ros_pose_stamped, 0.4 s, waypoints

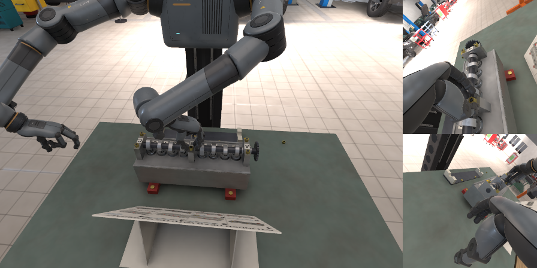R 474 -461 184, 1 0 -100, -34 94 0, 72, tips 17 2 124, 28 91 125, 6 91 125, -13 40 67. L 451 -1 198, 0 1 -100, 44 -90 -1, 18, tips 17 -30 123, 25 -65 125, 6 -64 124, -13 -40 66. Base. Camera 912 87 704, -72 -8 -69, -9 100 -2
right_pose: {position: {x: 0.4741, y: -0.4612, z: 0.1841}, orientation: {x: -0.171, y: 0.985, z: -0.001, w: 0.005}}
right_gripper: {position: 0.0722}
right_thumb: {thumb_x: 0.0166, thumb_y: 0.0023, thumb_z: 0.1238}
right_index: {index_x: 0.0276, index_y: 0.0909, index_z: 0.1247}
right_middle: {middle_x: 0.0056, middle_y: 0.0910, middle_z: 0.1246}
right_ring: {ring_x: -0.0131, ring_y: 0.0401, ring_z: 0.0669}
left_pose: {position: {x: 0.4506, y: -0.0007, z: 0.1975}, orientation: {x: -0.974, y: -0.225, z: -0.001, w: 0.004}}
left_gripper: {position: 0.0179}
left_thumb: {thumb_x: 0.0171, thumb_y: -0.0299, thumb_z: 0.1230}
left_index: {index_x: 0.0251, index_y: -0.0649, index_z: 0.1250}
left_middle: {middle_x: 0.0056, middle_y: -0.0637, middle_z: 0.1243}
left_ring: {ring_x: -0.0131, ring_y: -0.0405, ring_z: 0.0655}
base: {forward: 0.0000, left: 0.0000, turn_left: 0.000}

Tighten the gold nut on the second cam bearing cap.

right_pose: {position: {x: 0.4745, y: -0.4601, z: 0.1848}, orientation: {x: -0.171, y: 0.985, z: 0.000, w: 0.005}}
right_gripper: {position: 0.0718}
right_thumb: {thumb_x: 0.0167, thumb_y: 0.0026, thumb_z: 0.1237}
right_index: {index_x: 0.0280, index_y: 0.0908, index_z: 0.1246}
right_middle: {middle_x: 0.0056, middle_y: 0.0907, middle_z: 0.1245}
right_ring: {ring_x: -0.0132, ring_y: 0.0400, ring_z: 0.0664}
left_pose: {position: {x: 0.4504, y: 0.0012, z: 0.1975}, orientation: {x: -0.786, y: -0.618, z: -0.001, w: 0.000}}
left_gripper: {position: 0.0180}
left_thumb: {thumb_x: 0.0172, thumb_y: -0.0296, thumb_z: 0.1230}
left_index: {index_x: 0.0249, index_y: -0.0654, index_z: 0.1243}
left_middle: {middle_x: 0.0056, middle_y: -0.0639, middle_z: 0.1243}
left_ring: {ring_x: -0.0132, ring_y: -0.0405, ring_z: 0.0662}
base: {forward: 0.0005, left: 0.0000, turn_left: 0.000}
